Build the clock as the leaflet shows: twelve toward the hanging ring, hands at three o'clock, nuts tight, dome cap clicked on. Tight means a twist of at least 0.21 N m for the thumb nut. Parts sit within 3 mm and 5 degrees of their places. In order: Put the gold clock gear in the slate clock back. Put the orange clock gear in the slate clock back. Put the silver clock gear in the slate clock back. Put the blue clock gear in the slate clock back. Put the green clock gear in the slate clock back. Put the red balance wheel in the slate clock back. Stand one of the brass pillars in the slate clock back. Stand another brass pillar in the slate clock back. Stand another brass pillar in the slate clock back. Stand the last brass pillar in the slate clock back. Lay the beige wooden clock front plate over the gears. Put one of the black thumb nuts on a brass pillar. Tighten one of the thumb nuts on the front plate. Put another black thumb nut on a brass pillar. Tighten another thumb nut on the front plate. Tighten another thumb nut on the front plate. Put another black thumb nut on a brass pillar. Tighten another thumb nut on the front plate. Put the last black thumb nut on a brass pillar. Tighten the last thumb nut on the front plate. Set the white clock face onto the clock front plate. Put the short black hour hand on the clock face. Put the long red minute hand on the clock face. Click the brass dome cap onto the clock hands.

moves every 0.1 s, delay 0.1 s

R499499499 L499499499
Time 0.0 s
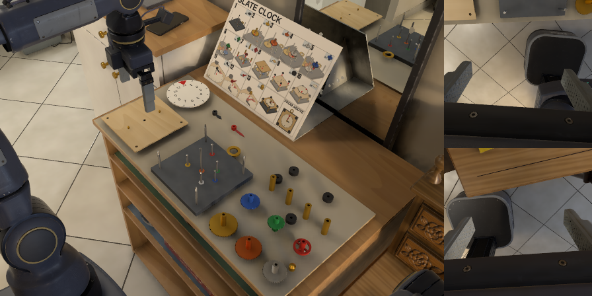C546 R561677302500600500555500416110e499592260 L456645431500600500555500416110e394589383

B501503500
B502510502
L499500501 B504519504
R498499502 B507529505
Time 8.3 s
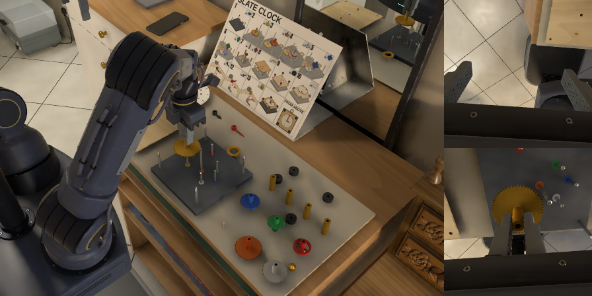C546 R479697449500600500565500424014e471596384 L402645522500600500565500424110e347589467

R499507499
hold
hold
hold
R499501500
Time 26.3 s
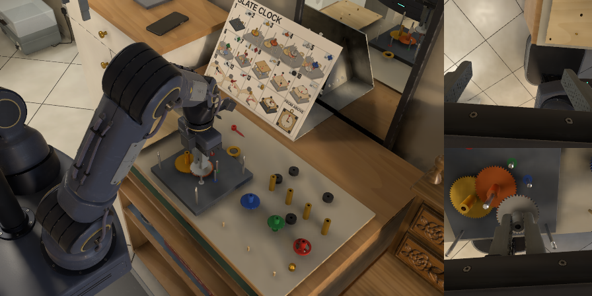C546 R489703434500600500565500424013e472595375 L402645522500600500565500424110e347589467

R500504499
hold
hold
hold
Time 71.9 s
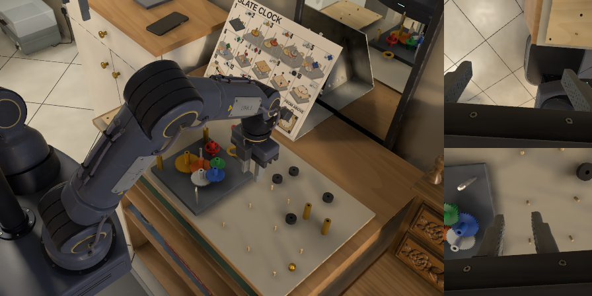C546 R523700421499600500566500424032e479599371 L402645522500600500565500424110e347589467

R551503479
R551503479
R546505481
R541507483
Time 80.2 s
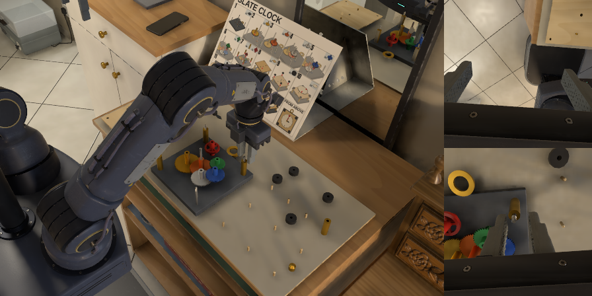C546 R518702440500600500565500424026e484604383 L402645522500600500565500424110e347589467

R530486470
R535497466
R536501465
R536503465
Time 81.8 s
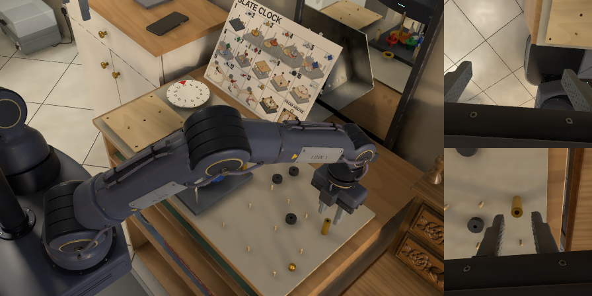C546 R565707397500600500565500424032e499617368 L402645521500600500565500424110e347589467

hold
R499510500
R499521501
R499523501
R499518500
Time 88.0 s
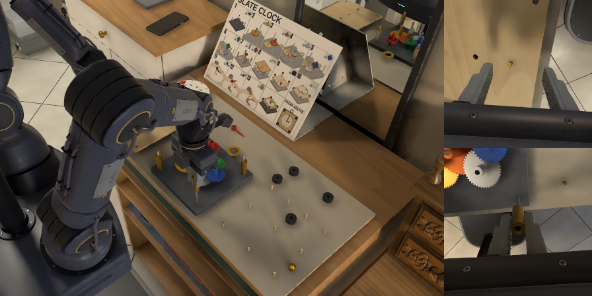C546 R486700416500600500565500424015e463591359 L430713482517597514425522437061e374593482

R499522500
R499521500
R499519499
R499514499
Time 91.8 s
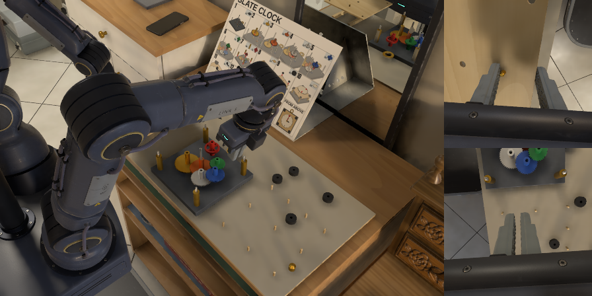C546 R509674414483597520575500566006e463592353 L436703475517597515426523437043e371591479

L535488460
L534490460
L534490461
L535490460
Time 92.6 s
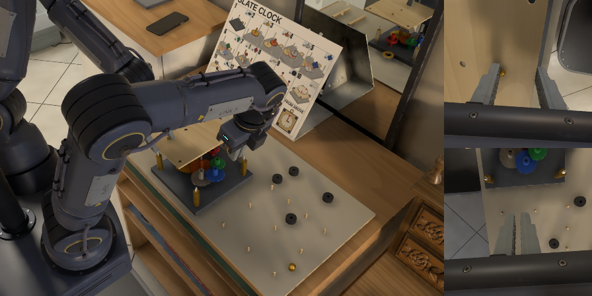C546 R509674414483597520575500566006e463592353 L466694441517597515426523437043e401595469

L516502481
L508507491
L502510497
L499507499
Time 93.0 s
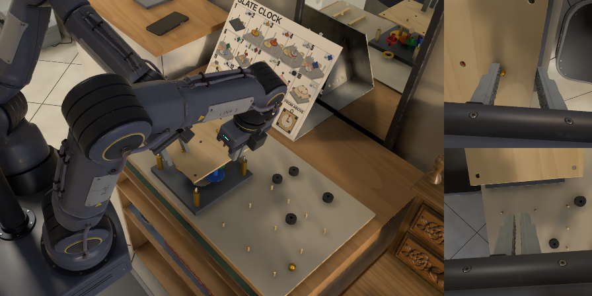C546 R509674414483597520575500566006e463592353 L475694432517597515426523437043e410598464

hold
hold
hold
L499500501
L499502501500501499500
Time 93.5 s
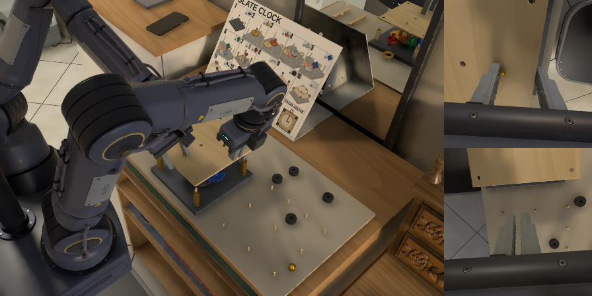C546 R509674414483597520575500566006e463592353 L475696431517597515426523437043e411599463

L499504501
L498504501
L498504501
L499504501
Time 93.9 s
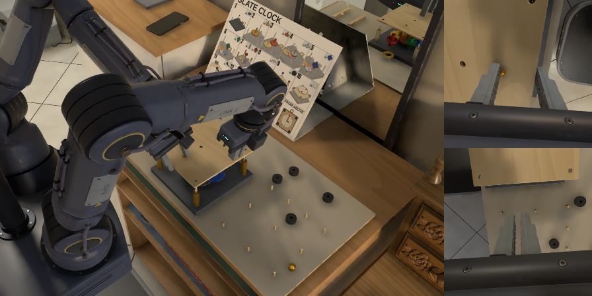C546 R509674414483597520575500566006e463592353 L475698432518597515425523438043e411599463

L499505500
L499505500
L499504500
L499504500
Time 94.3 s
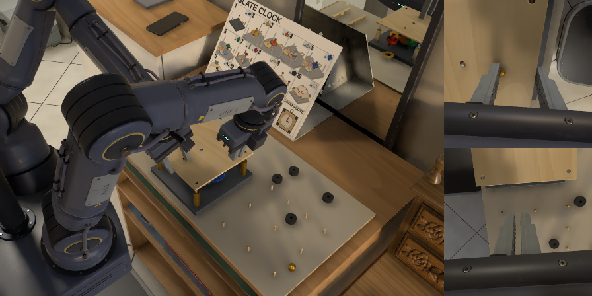C546 R509674414483597520575500566006e463592353 L475701432518597515425523438043e412600463

L498504500
L498504500
L499504500
L499504500
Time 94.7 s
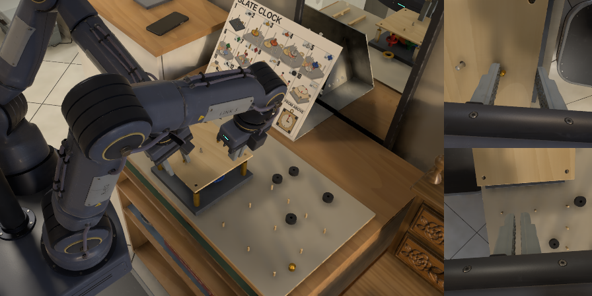C546 R509674414483597520575500566006e463592353 L475703432518597515425523438043e413601463

L499504500
L499505500
L499504500
L499504500
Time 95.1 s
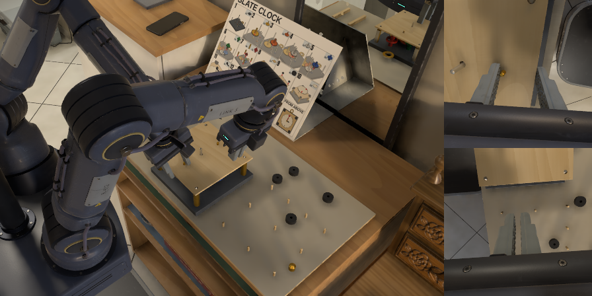C546 R509674414483597520575500566006e463592353 L475706432518597515426523437043e415601462

L499504500
L499504500
L499503500
hold
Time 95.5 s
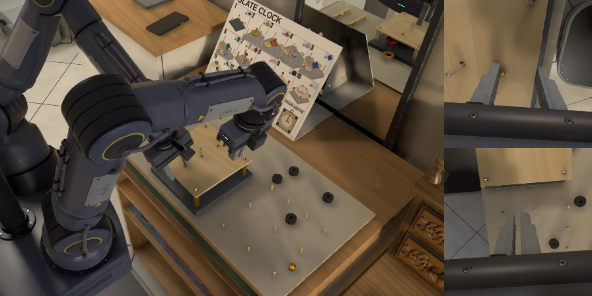C546 R509674414483597520575500566006e463592353 L475708432518597515426523437043e416602462

hold
L499500500501500500514
L499500500501500500513
hold
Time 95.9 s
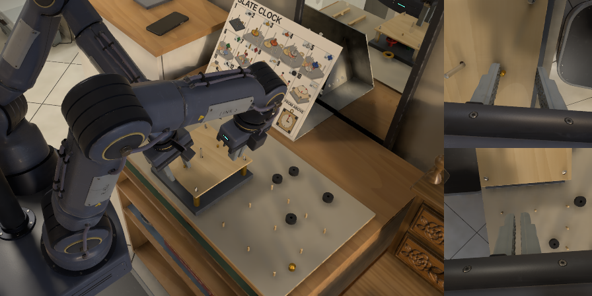C546 R509674414483597520575500566006e463592353 L475708432518597515426523437044e416602461

hold
hold
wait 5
L498499501
hold
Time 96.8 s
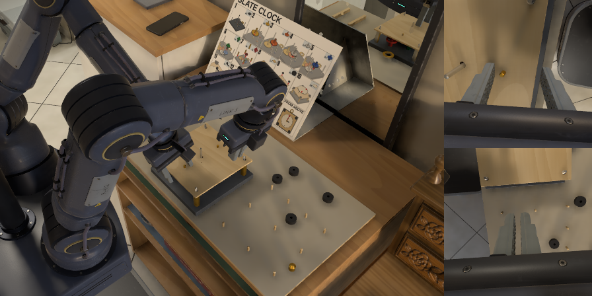C546 R509674414483597520575500566006e463592353 L475708432518597515426524437056e416602461

hold
hold
R506505505498510500538 L498488501
R514512512496522500500 L496477505499498500484
R521519519494532500500 L490479522497486500500
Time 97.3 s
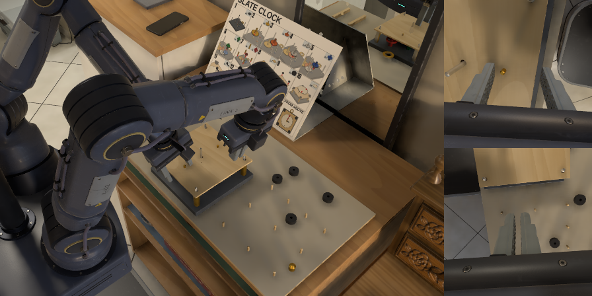C546 R510675415484597520579501561006e464592354 L475706432518597516426524438056e415601462

R527524522492540500500 L483486539496474500500e476491521
R530527525492545500500 L479491549495468500500e474492523
R531528525492547500500 L477494550494467501500
R531528524491548500500 L477495550494466501500
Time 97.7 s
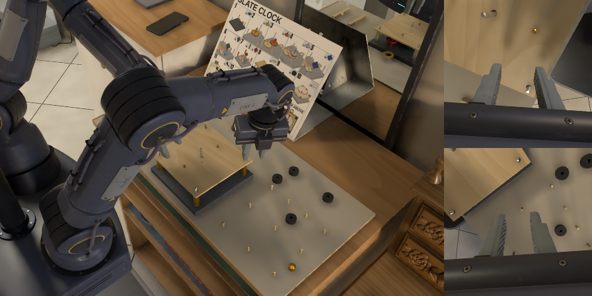C546 R522685424493599515599506508036e475596364 L469699447513598515450520416040e405597470

R529528523491548500500 L477495550494466501500
R526531521492547500500 L477495551495466500500
R521534517493541499500 L478495549495467501500
R514536511495524499500 L479495548495468501500
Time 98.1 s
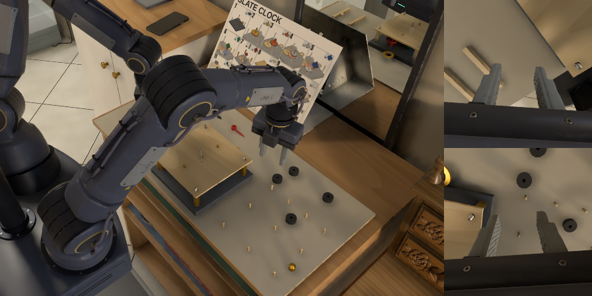C546 R535699435499600504580503440044e485605383 L459697469506599511499511401040e392594477

R509537507 L478495549495467501500
R504529503 L479495546495469500500
R501519501501500500500 L482495542495472500500
R499508500 L486496531497479501500
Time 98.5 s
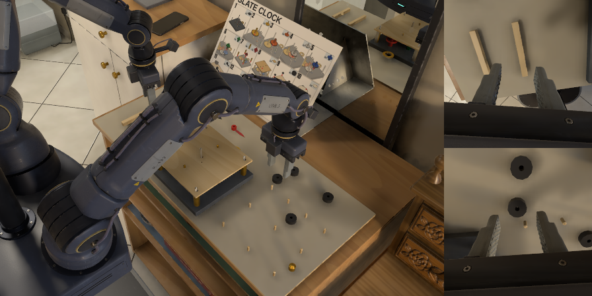C546 R540714438500600499565500424044e491613393 L450695490501600504547503412040e383594481

L491497520498486501500
R499499499 L495499509499494500500
hold
hold
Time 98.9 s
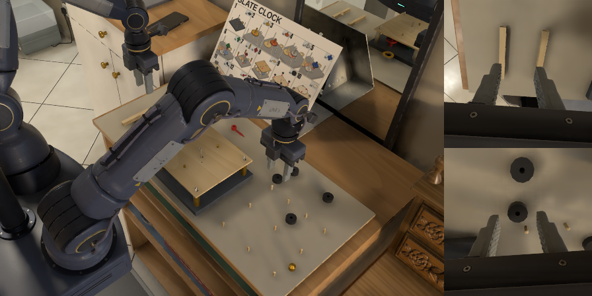C546 R540716439500600500565500424044e492614393 L446694500500600499565500424040e381594483

L500499499
R499501500
R499508500
R499515500
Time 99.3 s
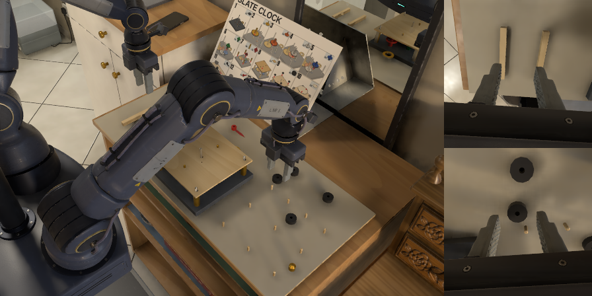C546 R540716439500600500565500424044e492614393 L446694500500600500565500424040e381594483

R499516499
R499513499
hold
R500501499
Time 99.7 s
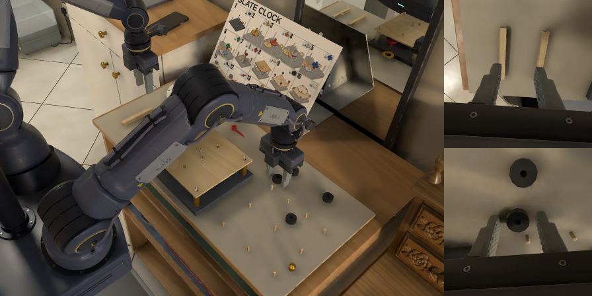C546 R540723439500600500565500424044e494617395 L446694500500600500565500424040e381594483

R499500499500500499460
R499499500500500499460
R499499500500500500460
hold
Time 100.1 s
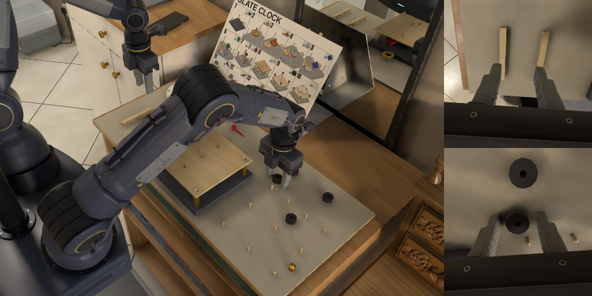C546 R539724439501600500565500424044e493617395 L446694500500600500565500424040e381594483

R500499499500500500461
hold
R499499500
hold
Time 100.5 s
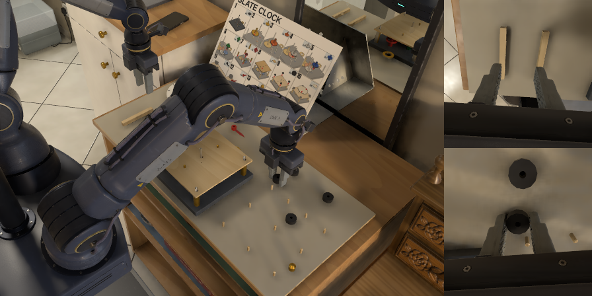C546 R540723438500600500565500424027e494617395 L446694500500600500565500424040e381594483

hold
hold
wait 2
R500488499
R499475499
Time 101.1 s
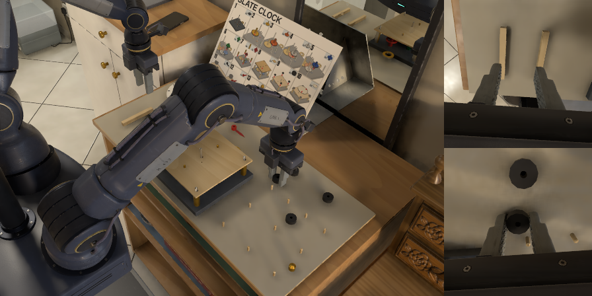C546 R539723439500600500565500424027e494617395 L446694500500600500565500424040e381594483

R495462500
R489456501
R477459503
R464467504
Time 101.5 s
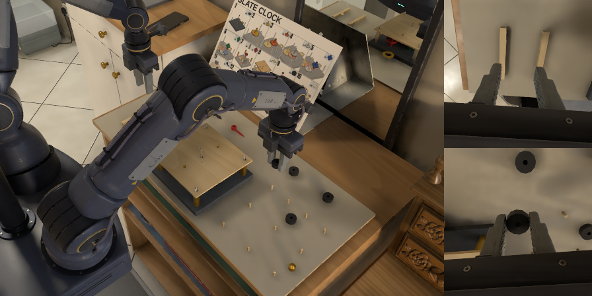C546 R537706439501600500565500424027e488610392 L446694500500600500565500424040e381594483

R454478505
R449487505
R449492505
R448493505
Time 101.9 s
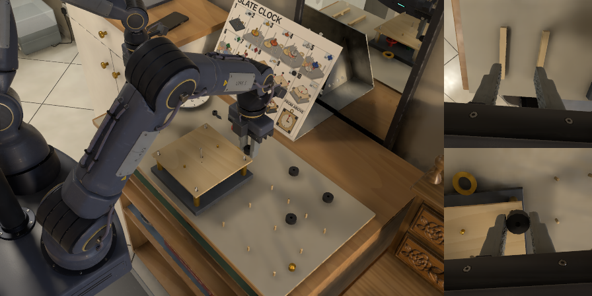C546 R516698441501600500565500424027e477600387 L446694500500600500565500424040e381594483

R448494506
R448494506
R447493506
R448493505
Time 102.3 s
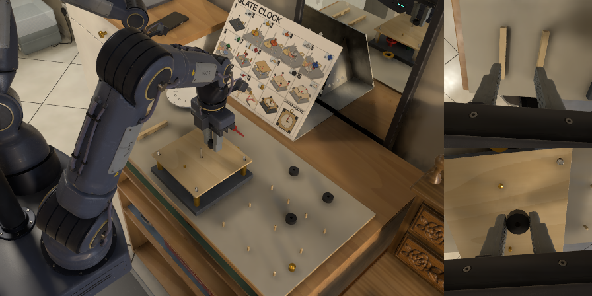C546 R493696444501600500565499424027e468594384 L446694500500600500565500424040e381594483

R448494505
R450494505
R454496505
R464500504
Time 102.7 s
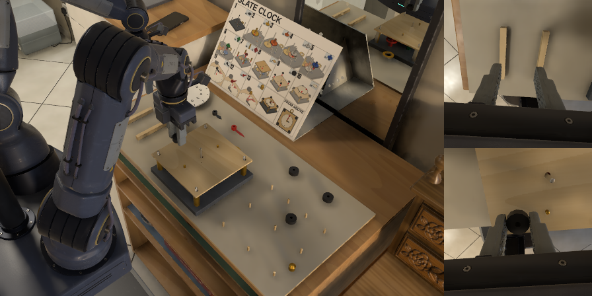C546 R471693447501600500565500424027e460591383 L446694500500600500565500424040e381594483

R476506502
R487512500
R494513500
R497512500
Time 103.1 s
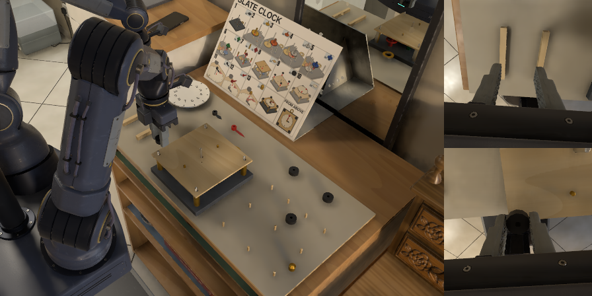C546 R462697448500600500565500424027e458590385 L446694500500600500565500424040e381594483

R499507499
hold
hold
hold
R496503496
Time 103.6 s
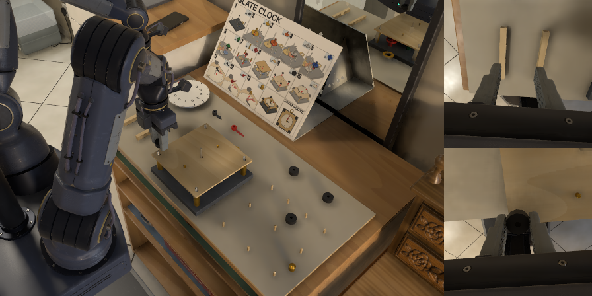C546 R462699448500600500565500424027e458591387 L446694500500600500565500424040e381594483

R494506494
R495506495
R498504498
hold
